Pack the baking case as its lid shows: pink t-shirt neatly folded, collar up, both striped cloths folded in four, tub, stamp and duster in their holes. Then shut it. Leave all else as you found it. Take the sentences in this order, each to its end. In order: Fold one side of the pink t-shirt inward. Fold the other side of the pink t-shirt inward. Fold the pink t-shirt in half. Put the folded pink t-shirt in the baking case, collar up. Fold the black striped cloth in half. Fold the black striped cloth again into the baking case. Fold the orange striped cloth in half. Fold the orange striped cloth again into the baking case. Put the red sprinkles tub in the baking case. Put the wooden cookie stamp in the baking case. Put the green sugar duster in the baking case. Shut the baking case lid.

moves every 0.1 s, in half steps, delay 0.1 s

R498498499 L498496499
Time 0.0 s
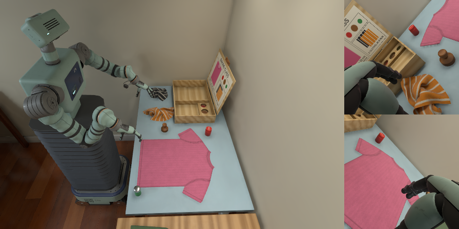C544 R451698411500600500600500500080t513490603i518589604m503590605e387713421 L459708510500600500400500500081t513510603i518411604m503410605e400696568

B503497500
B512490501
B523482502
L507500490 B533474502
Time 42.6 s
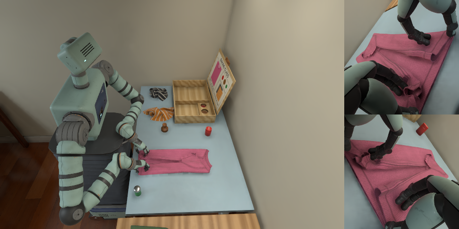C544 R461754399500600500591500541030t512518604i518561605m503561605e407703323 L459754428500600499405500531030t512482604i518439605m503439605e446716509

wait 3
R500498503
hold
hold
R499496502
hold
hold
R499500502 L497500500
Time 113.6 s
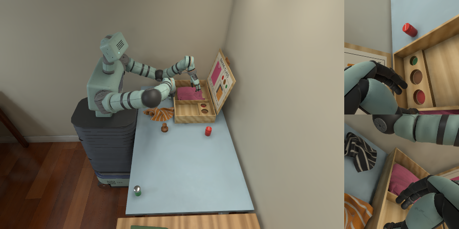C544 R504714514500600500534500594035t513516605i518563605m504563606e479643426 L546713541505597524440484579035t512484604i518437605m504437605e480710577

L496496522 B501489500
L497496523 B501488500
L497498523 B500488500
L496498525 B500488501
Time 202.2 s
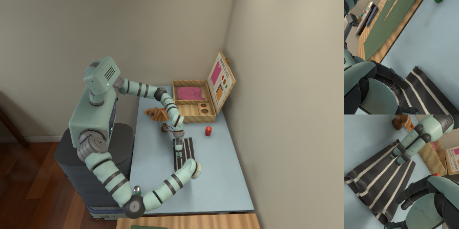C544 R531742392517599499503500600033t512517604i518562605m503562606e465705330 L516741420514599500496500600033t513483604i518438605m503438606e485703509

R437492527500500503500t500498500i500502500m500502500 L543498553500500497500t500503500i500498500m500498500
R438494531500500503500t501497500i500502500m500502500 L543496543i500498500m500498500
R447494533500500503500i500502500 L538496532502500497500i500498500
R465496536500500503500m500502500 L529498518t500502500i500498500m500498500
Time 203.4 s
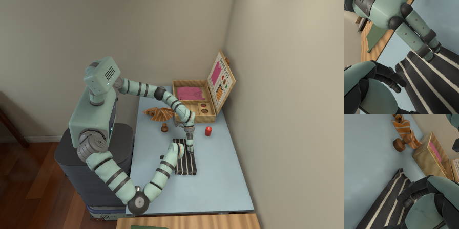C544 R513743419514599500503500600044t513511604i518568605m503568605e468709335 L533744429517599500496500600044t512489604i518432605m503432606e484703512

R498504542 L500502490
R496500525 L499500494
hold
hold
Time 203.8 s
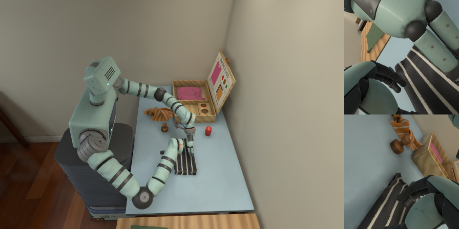C544 R513745426514599500503500600045t513511604i518568605m503568605e472711341 L533745427517599500496500600045t512489604i518432605m503432606e484703509

hold
R499498502
hold
R499500502 L497502500
R499508502 L498508499
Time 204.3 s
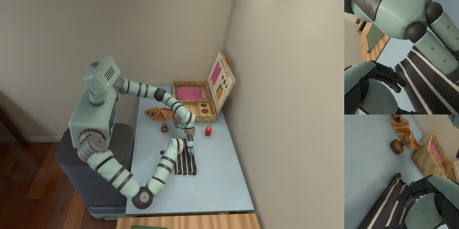C544 R513745426514599500503500600045t513510604i518568605m503568605e472711341 L533745427517598500496500600045t512489604i518432605m503432606e484703509

R498516499t500499500i500501500 L498514499t500501500m500499500
R498520499 L498518499
R500522500499500502500m501501500 L500520500i500499500
R500522500e496520509 L500522500
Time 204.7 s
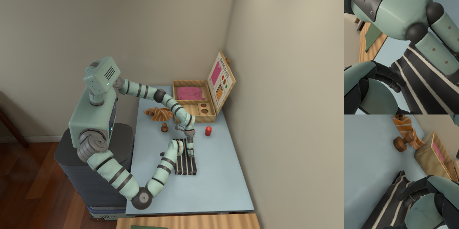C544 R513749426514599500503500600046t513510604i518569605m503568605e471713341 L533749427517599500496500600046t512490604i518432605m503431606e484705508

R500520500 L498520499
R499516502 L498516499
R499510502 L498508499
L497502500
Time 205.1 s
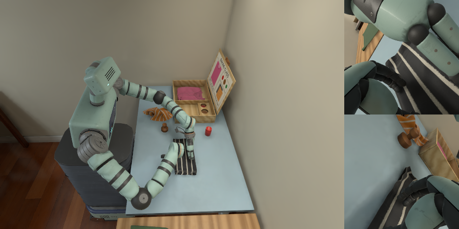C544 R513754426513599499503500600047t513510604i518569605m504569605e469716342 L534754426517599500496500600046t512490604i518431605m503431606e483708507

hold
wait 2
R497498500 L499498502
R497500500 L499500502
R500500500 L497502500
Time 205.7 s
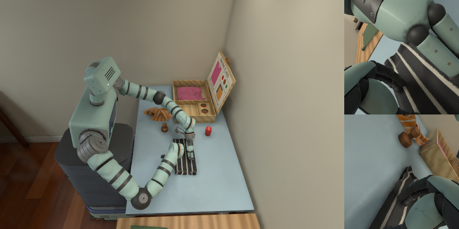C544 R513754426513599499503500600047t513510604i518569605m504569605e469717342 L534754426517599500496500600046t512490604i518431605m503431606e483708507

L499502502
R499500502 L499502502
Rt500501500i500499500m500498500 L499502502t500499500m500501500
R497500500t500505500i500497500m500499500 L499502502t501495500i500503500m500502500
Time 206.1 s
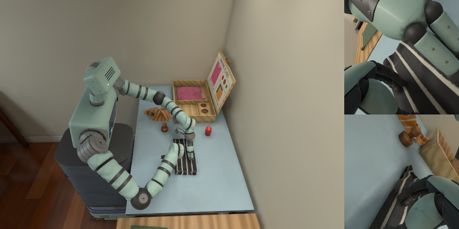C544 R513755426513599499503500600047t513510604i518569605m504569605e469717343 L534755426517598500496500600046t512490604i518431605m503431606e483709507

R497500500t500501500i500499500 L497502500t501491499i500506499m500503499
R499502502t500505500i500497500m500499500 Lt501489499i500507499m500504499
Rt500508499i500494500m500497500 L499502502t500493499
R500502500t500507499i500495500 Lt500497500m500503500
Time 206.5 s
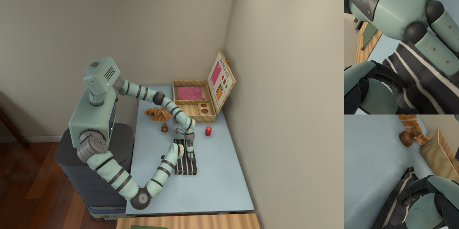C544 R513756426514599500503500600043t513512605i518567605m504568605e469717343 L534756426517598500496501600036t513483604i518435605m503434605e482709506

L499502502
Rt500501500i500497500m500498500 L499504502t500501501i500501501
Ri500498500 Lm500501500
Rt500499500 Lt500502500
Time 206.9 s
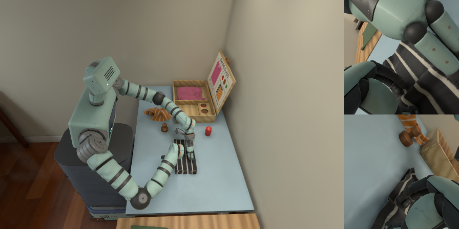C544 R513756426513599500503500600033t513519604i518564605m504565605e469718343 L534756426517598500496501600031t513481604i518437605m503437605e482709506

Rt500499500 Lm500501500
Rt500498500i500499500 Lt500503500m500500501
Rt500496500i500501500m500501500 L499502502t500504500i500498500m500498500
Rt500495500i500502500 L499502502503500500500t500505500i500497500m500497500
Rm500502500
Rt500497501 Lt500504500i500496500
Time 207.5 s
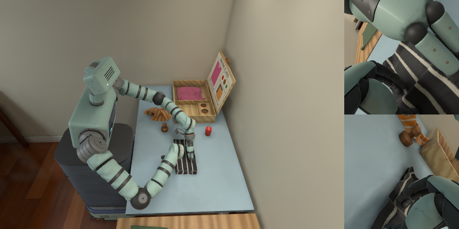C544 R513756426513599500503500600037t513515604i518564605m504565605e469718343 L534756426517598500496500600036t513485604i518437605m503435605e483709506

Rt500500501 L499502502t500501501i500498501m500501500
Rt500506500i500497500m500498500 Lt500499500
Rt501512499i500494500m500496500 Lt500495500i500501501
Rt501516497i500490499m500494499 L499504502t501490499i500505500m500503500
Rt501514497i500490498m500494499 Lt501485497i500509498m500504499
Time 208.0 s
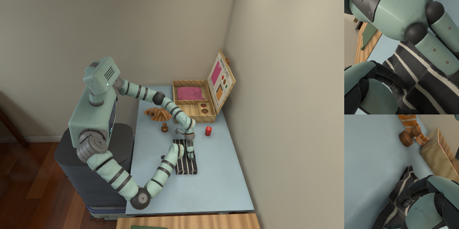C544 R513756426513599500503500600034t513517604i518563605m504564605e469718343 L534756426517598500496500600037t513486604i517436605m503436605e483709506

Rt501508498i500493499 Lt501485497i500510498m500505499
R499502502t500502500i500497500m500497500 L499502502t501488497i500509498m500505499
Rt500497501i500501501m500499501 Lt500494499m500504500
R497502500t499490503i500505502 L498502503t500496500i500504500m500504500
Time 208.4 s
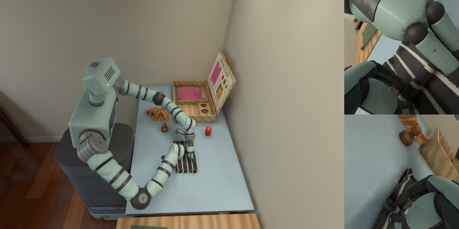C544 R514756426513599500503500600014t514530602i517553604m504559604e469718343 L534756426517598500496500600015t514470602i517445603m503441604e483709506

Rt499491502i500506502 Lt500500501
Rt499492502i501507502 Lt500502501i500500501
Rt500494501i501508502 L499502502t499504501
R499502502t500499500i501504501m499499500 Lt499504501i500498501
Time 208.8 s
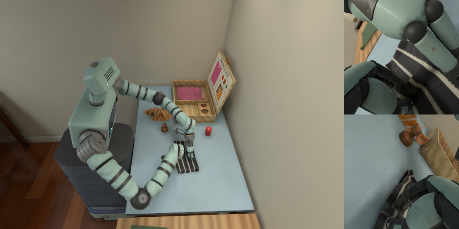C544 R513756426514599500503500600022t512522604i517555604m504558605e469718343 L534756426517598501496500600009t514468602i517449603m503444604e483709506

L499504502t499504502m500500501
Rt501503500i500500501m500498500 Lt499506502i501496502
Rt501504499i500499500m501500500 L499502502t500501501i500497502
Rt501510498i500496499m500498499 Lt501495499i500501501m500502500
R498502499t501516496i500491498m500496499 Lt501493498i500502500
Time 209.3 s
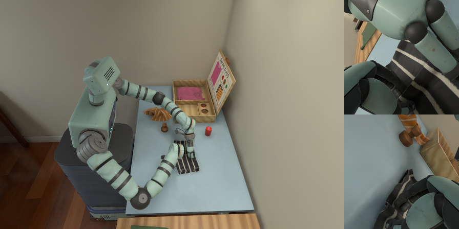C544 R513756426514599500503500600021t513522604i518555605m504557605e469718343 L534756426517598501496500600013t513473604i517449604m503444605e483709506

Ri500491498m500495499 Lt501493498m500503499
Rt501510497 Lt500495499i500502499m500503499
R499502502t501508497i500494498m500497499 L498502503t500498500i500501500m500502500
Ri499493498m500497500 Lt500500501i500500501
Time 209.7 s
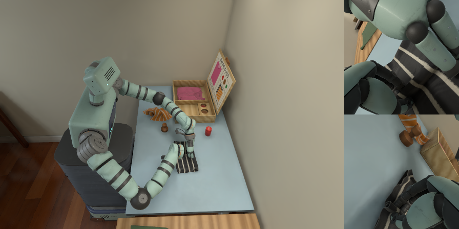C544 R513756426513599500503500600006t513533602i518551604m504553604e469718343 L534756426517598501496500600004t514466602i517451604m503447604e483709506

Rt502507498 Lt500499500i500501500
Rm500498500 Lt500494498i500504499m500503499
Rt503508498i500493498m500498499 Lt501492497i500506498m500504499
Ri500492497m500498499 Lt501490496i500506498
Ri500493498m500498499
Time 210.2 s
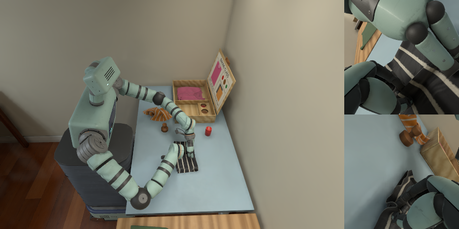C544 R513756426514599500503500600001t512535602i517548604m504550604e469718343 L534756426517598501496500600002t513465602i517452604m503450604e483709506

R497502500500500500500t502508497 Li500507498
Rm500497499 Lm501503499
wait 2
Ri500493498 Lt501490496m500503499
Rt503509497
hold
Li500507498
Ri499493497m500497499
hold
Lt501489496
R500502500 L499502502i499507497
R500500500 L499500502
R498496499 L499496502
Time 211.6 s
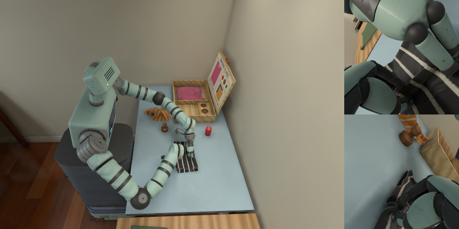C544 R513756426513599500503500600001t511535602i517547604m504549604e469718343 L534756426517598501496500600001t514465603i517452604m504451604e483709506

R497490500 L499490502
R499484502 L497484500
R499478502 L497478500
R497472500 L497472500
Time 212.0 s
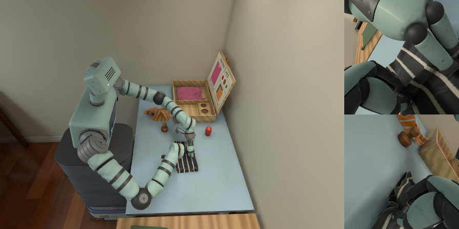C544 R514754426513599500503500600001t512535602i517547604m504549604e469717343 L534754426517598501496500600001t514465603i517452604m504451604e483708506

R497468500 L499466502
R499462502 L499462502
R500460503 L499460502
R499462502 L499462502
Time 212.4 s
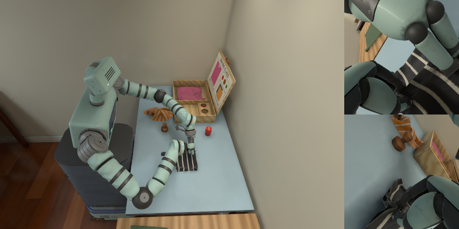C544 R514747426514599500503500600001t512535602i517547604m504549604e471713342 L534747426517598501496500600001t514465603i517452604m504451604e484705507

R500466500 L499466502
R499480502 L499478502
hold
hold
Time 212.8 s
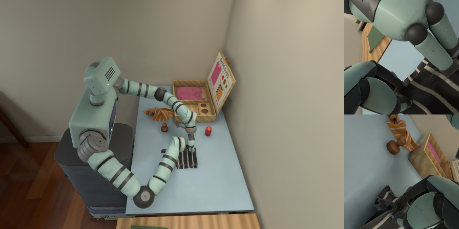C544 R514741426513599500503500600001t512535602i517547604m504549604e473709341 L535741426517598501496500600001t514465603i517452604m504451604e485701508

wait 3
R497498500
hold
hold
R499486502 L499486502
R499472502 L499472502
R500464500 L500464500
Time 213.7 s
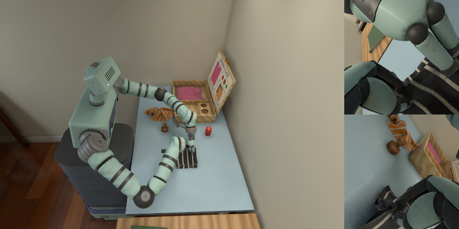C544 R514741426513599500503500600001t512535602i517547604m504549604e473709341 L535740426517598501496500600001t514465603i517452604m504451604e486701508

R500460500 L500460500
R503456500 L502456501
R504454501 L504454501
R506456502 L506454502
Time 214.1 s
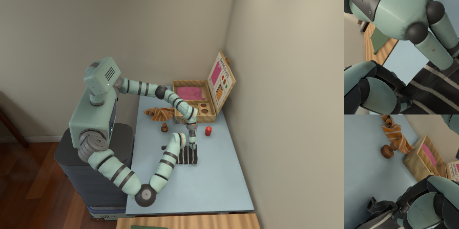C544 R515732426514599500503500600001t512535602i517547604m504549604e476703341 L535732426517598501496500600001t514465603i517452604m504451604e487696508

R510456500 L509454502
R516456499 L514458501
R518458499 L518460499
R523462500 L522464501
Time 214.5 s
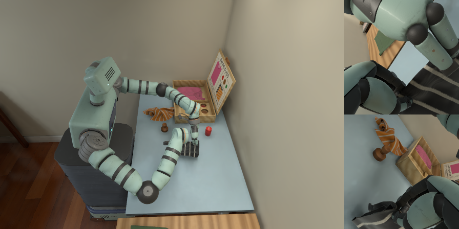C544 R517723426513599500503500600001t512535602i517547604m504549604e478697341 L538723426517598501496500600001t514465603i517452604m504451604e488691506

R524466501 L523466503
R522472501 L522470501
R517478501 L519478502
R510486500 L509486502
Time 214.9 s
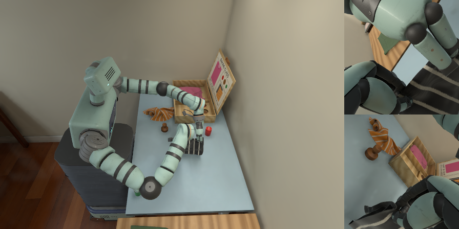C544 R523716426513599500503500600001t512535602i517547604m504549604e481692344 L544716426517599501496500600001t514465603i517452604m504451604e490686502

hold
hold
hold
hold
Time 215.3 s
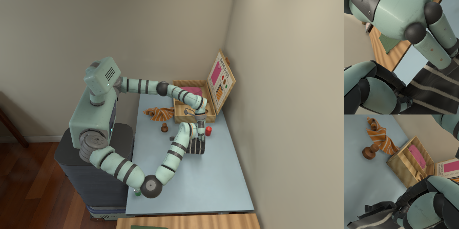C544 R525715425513599500503500600001t512535602i517547604m504549604e482692345 L545715426517598501496500600001t514465603i517452604m504451604e490685501

hold
hold
hold
B500502500
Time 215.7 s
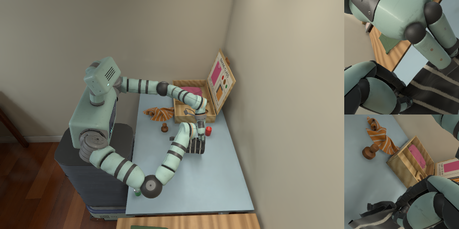C544 R525715425513599500503500600001t512535602i517547604m504549604e482692344 L545715426517598501496500600001t514465603i517452604m504451604e490685501

B500509500
L498496503 B500522500
B501535500
B501546499
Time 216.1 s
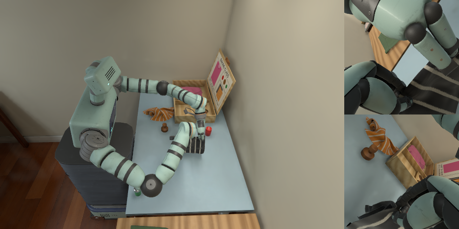C544 R524715428513599500503499600001t512535602i517547604m504549604e482692349 L545715429517598502496499600001t514465603i517452604m504451604e490685506

B501554499
B501559500
B501559500
B500556499
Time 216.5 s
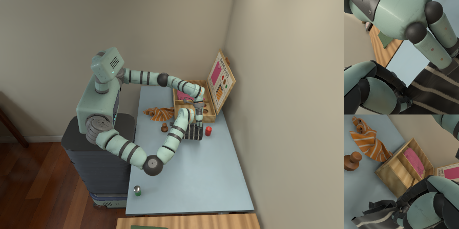C544 R524715454513599499503500600001t512535602i517547604m504549604e482692372 L545715454517598501496500600001t514465603i517452604m504451604e490685529

B500550500
B501541500
B501529500
B500516500
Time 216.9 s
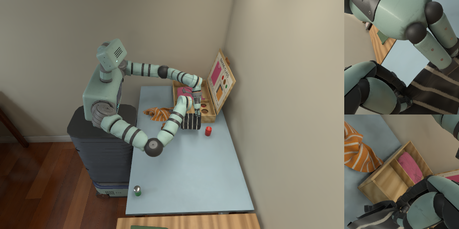C544 R524715476514599499503500600001t512535602i517547604m504549604e481692394 L545715477517598500497500600001t514465603i517452604m504451604e490685551

hold
hold
hold
hold
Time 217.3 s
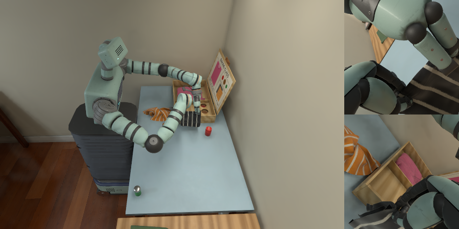C544 R524715479513599500503500600001t512535602i517547604m504549604e481692398 L545715480517598501497500600001t514465603i517452604m504451604e490685555

hold
hold
hold
hold
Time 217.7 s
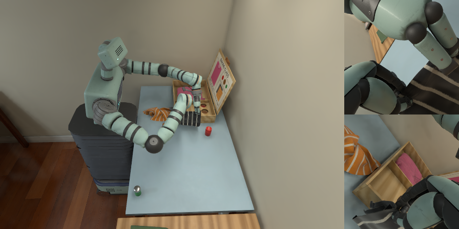C544 R524715479513599499503500600001t512535602i517547604m504549604e481692398 L545715480517598501497500600001t514465603i517452604m504451604e490685555

hold
hold
hold
hold
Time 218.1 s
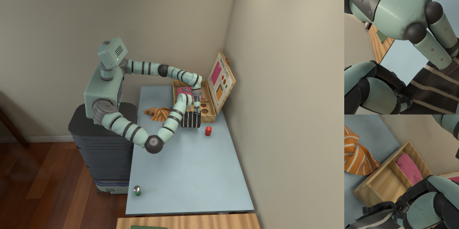C544 R524715479513599500503500600001t512535602i517547604m504549604e481692398 L545715480517598501497500600001t514465603i517452604m504451604e490685555

hold
hold
hold
hold
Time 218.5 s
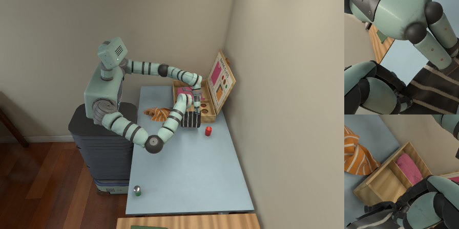C544 R524715479513599500503500600001t512535602i517547604m504549604e481692398 L545715480517598501497500600001t514465603i517452604m504451604e490685555

hold
hold
hold
hold
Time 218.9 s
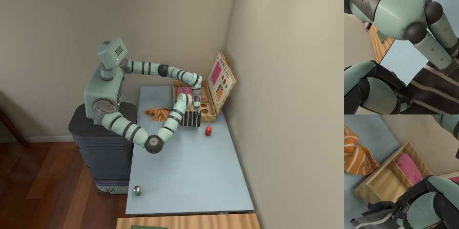C544 R524715479513599500503500600001t512535602i517547604m504549604e481692398 L545715480517598501497500600001t514465603i517452604m504451604e490685555

hold
hold
hold
hold
